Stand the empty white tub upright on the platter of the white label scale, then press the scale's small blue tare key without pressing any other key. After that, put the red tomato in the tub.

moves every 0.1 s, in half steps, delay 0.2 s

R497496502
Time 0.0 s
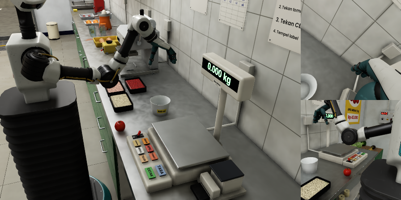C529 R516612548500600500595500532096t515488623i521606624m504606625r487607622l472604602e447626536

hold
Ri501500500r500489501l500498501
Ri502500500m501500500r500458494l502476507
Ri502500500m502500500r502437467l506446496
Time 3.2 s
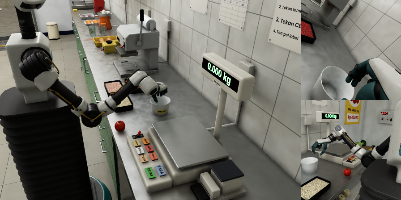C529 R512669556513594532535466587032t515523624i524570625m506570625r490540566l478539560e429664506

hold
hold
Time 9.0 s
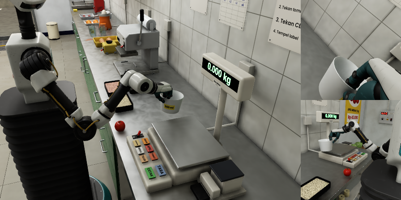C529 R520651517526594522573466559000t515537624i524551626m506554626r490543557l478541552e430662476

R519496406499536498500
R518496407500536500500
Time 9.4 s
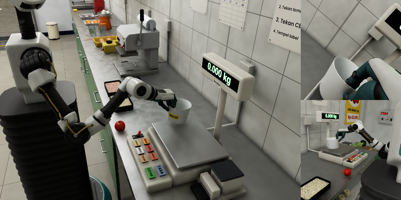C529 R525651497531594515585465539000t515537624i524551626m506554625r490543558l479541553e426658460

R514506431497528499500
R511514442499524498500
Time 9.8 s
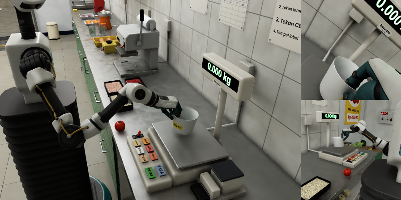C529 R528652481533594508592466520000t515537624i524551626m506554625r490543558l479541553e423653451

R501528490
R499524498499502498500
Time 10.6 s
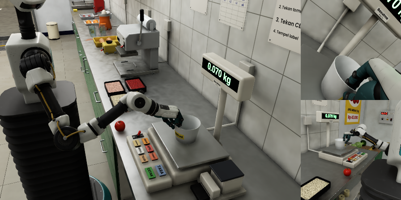C529 R529659476534594505593465514000t515537624i524551626m506554625r490543558l479541553e419654448

Rt500499500i500499500m500499500
Rt500498500i500502500m500502500
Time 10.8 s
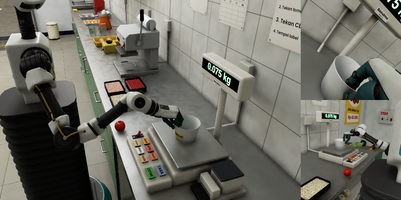C529 R529659476534594505593465514000t515537624i524551626m506554625r490543558l479541553e419654448

Rt500496500i500505500m500504500
Rt500490500i500514499m500511500r500500502l500500502
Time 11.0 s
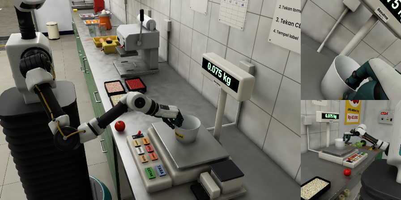C529 R529659476534594505593465514002t515536624i524552626m507554625r490543558l479541553e419654448

Ri500514500m500510500l500498503
Rt500495500i500509500r500497504l501498503
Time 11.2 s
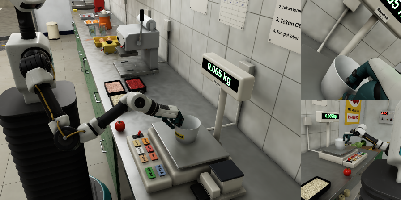C529 R529659476534594505593465514007t515534624i524555626m507557625r490542558l479541553e419654448

Rr500498504l501499503
Rt500501500r500501503l501499502
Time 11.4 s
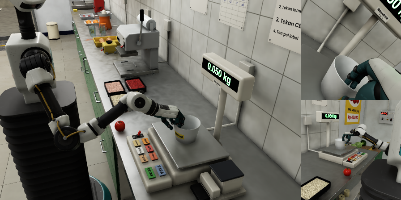C529 R529659476534594505593465514022t515527624i524565625m507564625r490542560l478540555e419654448

Rr500501503l500500502
R498492501500502500500r500500502l500500502
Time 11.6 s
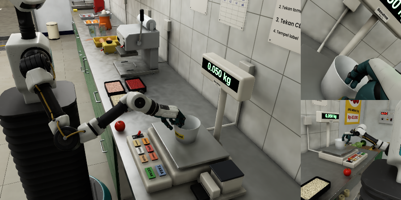C529 R529659476534594505593465514024t515527624i524566626m507565625r490540562l479539556e419654448

R497480502501508502500r500499502
R494466501499516503500l500500501
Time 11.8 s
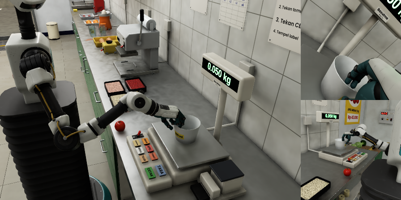C529 R529659476534594505593465514023t515528624i524566626m507566625r490541564l479539558e419654448

R489454502499522503500
R486460492499526503500
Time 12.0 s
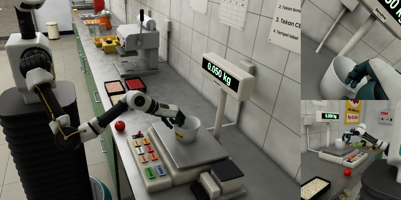C529 R529657476534594505593466510023t515528624i524566626m507566625r490541565l479539559e420654449

R479476473501530502500
R472500451499534503500
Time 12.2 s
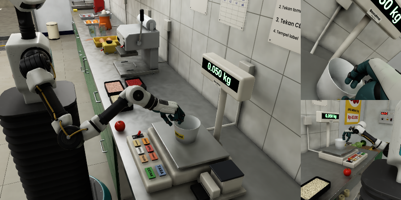C529 R528653475533594502594467503023t515528624i524566626m507566625r490541566l479539559e422655451

R466520434499534503500
R464532423499536503500
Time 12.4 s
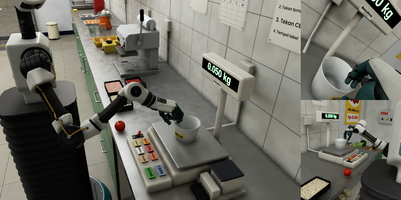C529 R526651472532595499594468492023t515528624i524566626m507566625r490541566l479539559e422655452

R463536422499536503500
R464534426500536504500
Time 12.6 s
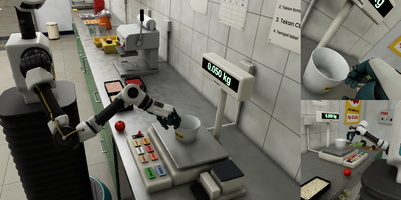C529 R522654464531595495593469481023t515528624i524566626m507566625r490541566l479539559e419654447

R466536429500536504500
R470538436499534503500
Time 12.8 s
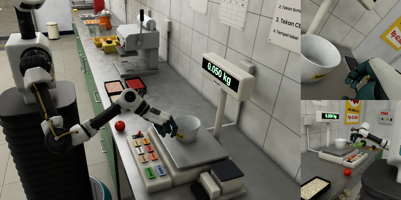C529 R520657458530595492591469472023t515528624i524566626m507566625r490541566l479539559e414651440

R474542443499530503500
R479546454501528502500
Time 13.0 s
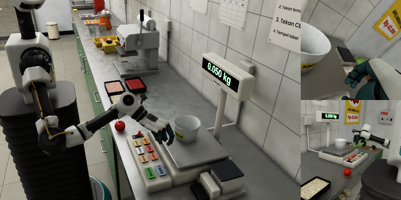C529 R515662449527596488586471458023t515528624i524566626m507566625r490541566l479539559e411647435

R483548466501524502500
R487550480499520503500
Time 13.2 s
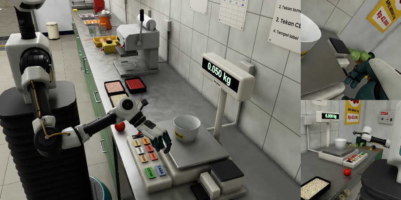C529 R513667443525596485582471450023t515528624i524566626m507566625r490541566l479539559e408645432

R493546488499516503500
R498540497499512503500
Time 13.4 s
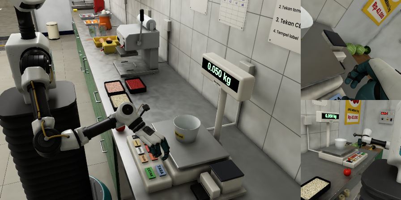C529 R511672440523596484577472443023t515528624i524566626m507566625r490541566l479539559e406647433

R500530500500508500500
R499520503500506500500
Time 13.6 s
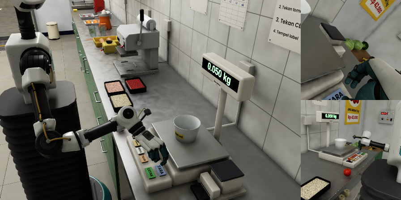C529 R511676439521596483575472440023t515528624i524566626m507566625r490541566l479539559e406651437

hold
hold
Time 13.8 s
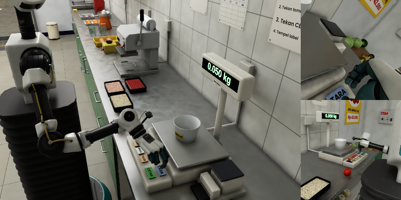C529 R511680438521596482573473437023t515528624i524566626m507566625r490541566l479539559e406655440

hold
R498496501
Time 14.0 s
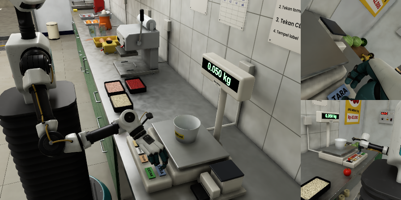C529 R511681438520596482572473436023t515528624i524566626m507566625r490541566l479539559e406656442

hold
Rt504502500i500504501m500501500
Rt528514497i502523501m500513504r500499507l500500502
Rt546533485i503549492m500545503r498507532l500499513
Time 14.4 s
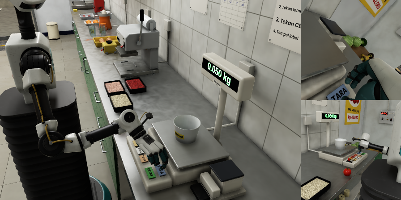C529 R511681438520596482572473436023t515528624i524566626m507566625r490541566l479539559e406656442

Rt544549469i502560479m499563493r494547553l493522540
Rt519556458i501550472m498565476r490591532l483565536
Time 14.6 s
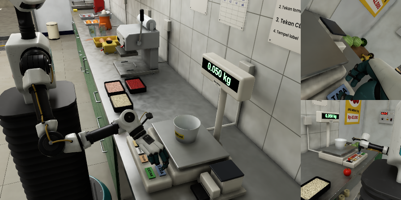C529 R511681438520596482572473436025t525531625i525574627m507569626r490540567l479539560e406656442

Rt495545463i500526481m498539478r494588501l479577511
Rt485535472i500511490r500552481l486555488
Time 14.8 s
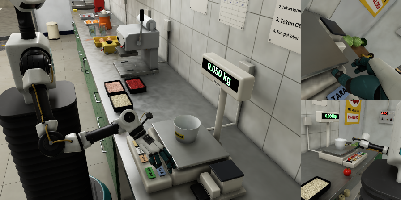C529 R511681438520596482572473436039t562558611i527615619m507610629r488550603l479540579e406656442

Rt490509495i498500501m499503497l496518490
Rt497494506i493478518m499478514r501495503l499503498
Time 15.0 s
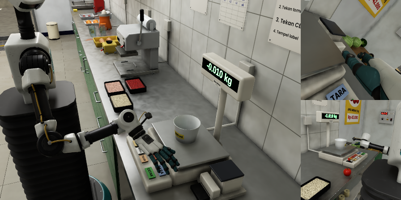C529 R510680438521596482572472437035t568592582i527639601m505645610r481623615l462597602e405656441

Rt496479512i490445529m499431516r502451517l502484510
Rt485466511i493421521m501404483r506412495l512443508
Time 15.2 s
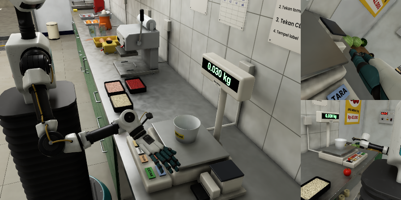C529 R511681438520596482572473436027t558602576i526640601m504647608r483639603l458616592e406656442

Rt473457501i497436507m502426456r507419461l519426478
Rt473464494m502468458r504457448l514446458
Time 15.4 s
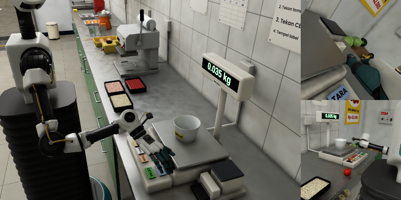C529 R511681438520596482572473436008t556594583i520617619m504617624r483621614l459612595e406656442

Rt482478493l509483463
Rt492490497
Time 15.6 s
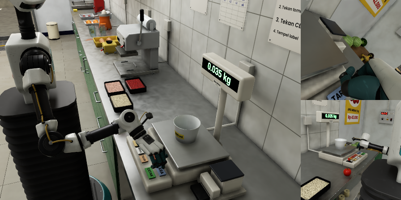C529 R511681438520596482572473436000t541569588i516564628m505550598r489550599l469556597e406656442

Rm500500495r500499497l501501496
R501498502t497496499i501495499
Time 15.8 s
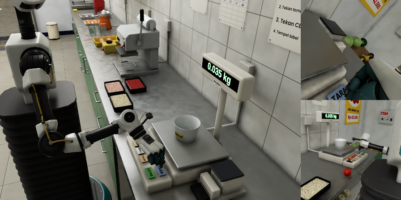C529 R511681438520596482572473436000t525548582i516553626m506544579r490541568l477538562e406656442

R501502502l500500499
R502504503t498498499
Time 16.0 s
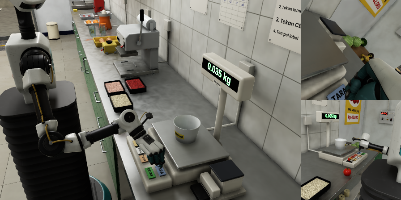C529 R511681438520596482572473436000t524547582i517553626m506544576r490540567l478539560e406656442

R502506503
R502506503499498498500
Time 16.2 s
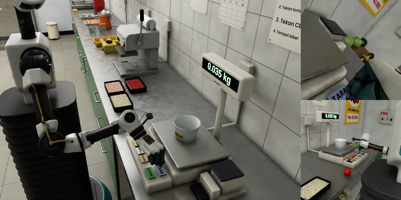C529 R511681438520596482572473436000t522544581i517549625m506544575r490540566l478539560e406656442

R502508503
R501508502
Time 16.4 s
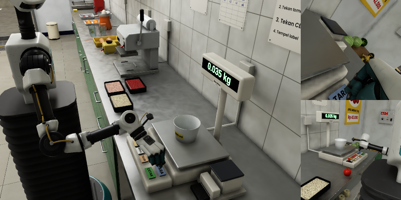C529 R511682438520596482572473437000t521544581i518548625m506544575r490540566l477539560e406657443

R501506502
R499506503
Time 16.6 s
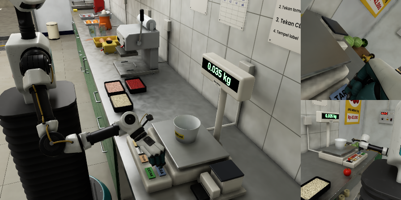C529 R512683438521596482573472437000t521544581i518548625m506544575r490540566l477539560e406658443

R499506503
R499508503
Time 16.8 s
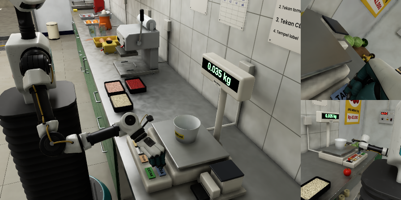C529 R512684438521596482573472437000t521544581i518548625m506544575r490540566l477539560e406658444

R498508501
R498508501
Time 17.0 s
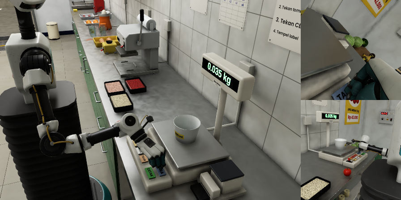C529 R512685438521596482573472437000t521544581i518548625m506544575r490540566l477539560e405659445

R498508501i500499500
R498510501
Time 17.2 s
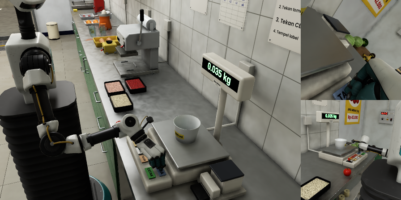C529 R512686438521596482573472437000t521544581i518548625m506544575r490540566l477539560e405659445

R498496501
R498496501i499500500
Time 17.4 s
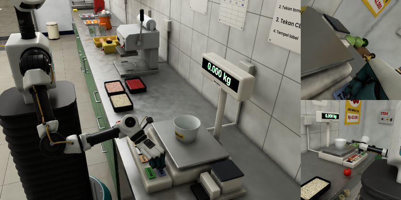C529 R512686439522596482573472437000t521544581i518548625m506544575r490540566l477539560e405659445

hold
hold
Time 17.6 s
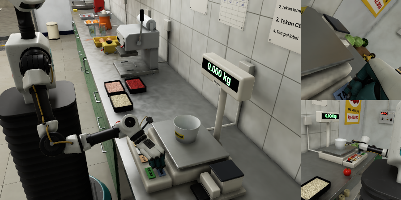C529 R512686439522596482573472437000t521544581i518548624m506544575r490540566l477539560e405659445

hold
hold
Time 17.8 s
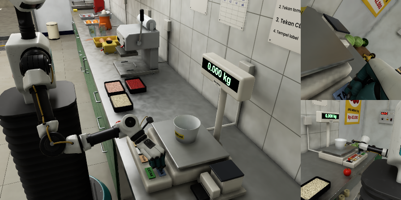C529 R512686438521596482573472437000t521544581i517547624m506544575r490540566l477539560e405659445

R498476501
R498456501
R499460503
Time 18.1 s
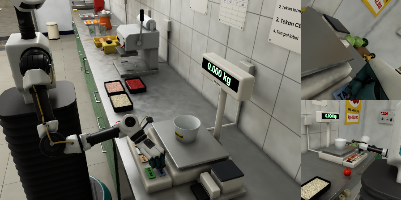C529 R512686439521596482573472437000t521544581i517548625m506544575r490540566l477539560e405659445

hold
hold
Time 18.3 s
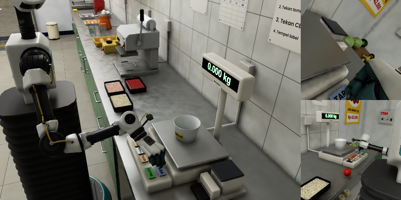C529 R512682438521596482573472437000t521544581i517548625m506544575r490540566l477539560e406657443

R499496503
hold
hold
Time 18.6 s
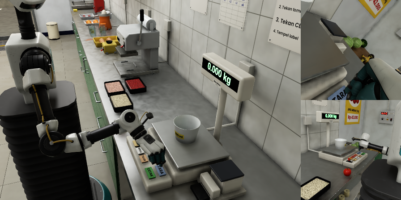C529 R512681438521596482573472437000t521544581i517548625m506544575r490540566l477539560e406657443

hold
R501496502
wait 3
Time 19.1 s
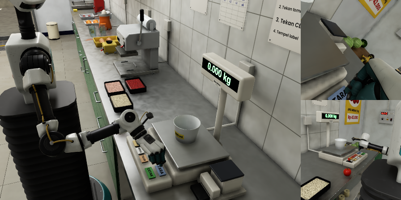C529 R512680439521596482573472437000t521544581i517548625m506544575r490540566l477539560e406657443

R498478513500498500500
R497460525500494500500
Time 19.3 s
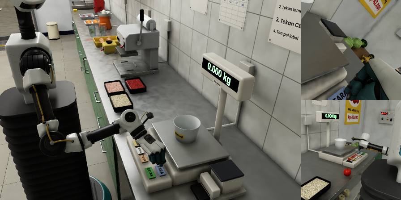C529 R512680439521596482573472437000t521544581i517548625m506544575r490540566l477539560e406657443

R494440544498486501500
R492436559498480504500
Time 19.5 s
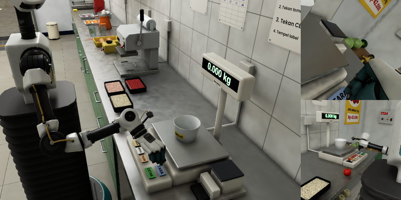C529 R512678440521596482573472438000t521544581i517548625m506544575r490540566l477539560e407657443

R489440577499472506500
R489454589499466506500
